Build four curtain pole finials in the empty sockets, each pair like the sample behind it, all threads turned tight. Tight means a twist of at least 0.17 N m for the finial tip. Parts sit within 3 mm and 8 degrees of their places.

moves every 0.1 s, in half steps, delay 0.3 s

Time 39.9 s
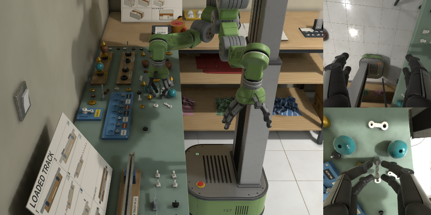C533 R497744646500600500596499472018t518483647i518517647m482517647r482483647e550688702 L576700530500600500400500493126t518574647i518426647m482426647r482574647e570664602

Rt500503500i500496500m500497500r500504500
Rt500505500i500494500m500495500r500506500
Rt500505500m500495500
Rt500505500i500494500m500494500r500506500
Rt500505500i500494500m500494500r500506500
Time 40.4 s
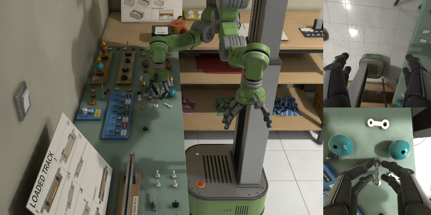C533 R497745646500600500596500472015t518484647i518515647m482516647r482484647e550688702 L576700530500600500400500493126t518574647i518426647m482426647r482574647e570664602

Rt500505500i500494500m500494500r500506500
Rt500500499i500498499m500494500r500506500
Rt500504498i500493497m500496498r500504498
Rt500507496i500488494m500492495r500508495
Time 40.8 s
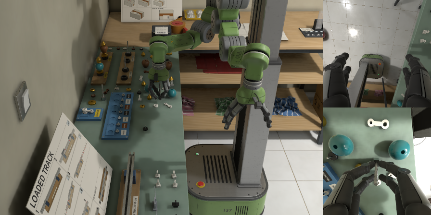C533 R497745646500600500596500472006t518489647i518511648m482509647r482491647e550688702 L576700530500600500400500493126t518574647i518426647m482426647r482574647e570664602

Rt500511495i500483492m500488493r500513492
hold
hold
R496482504500498500500r500511495
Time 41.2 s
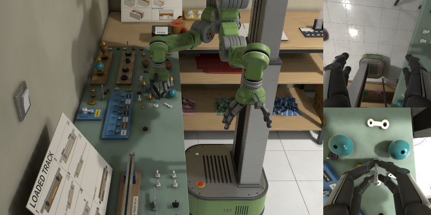C533 R497745646500600500596499472005t518489647i518510648m482506646r482495646e550688702 L576701530500600500400500493126t518574647i518426647m482426647r482574647e570664602

R490464510
R474446524500496500500
R454440540500492500500
R434448551500488500500
R422466561500486500500
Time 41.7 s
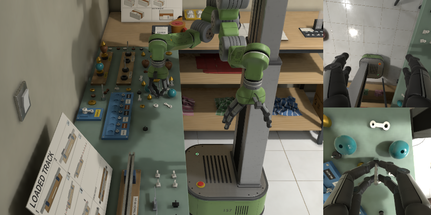C533 R496740647500600500596499473005t518489647i518510648m482506646r482495646e549686702 L576701530500600500400500493126t518574647i518426647m482426647r482574647e570664602

R415482567502484500500
R413494571502484502500
R413500569500486502500
R415504569500486502500
